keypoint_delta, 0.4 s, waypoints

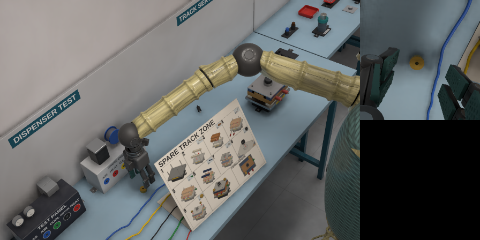R -290 1355 1068, 1 100 -1, 74 -1 -67, 66. Base. Camera 1440, -8 70 71, 99 11 0

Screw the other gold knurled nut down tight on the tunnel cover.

R500519500496499499499500503 B500500500
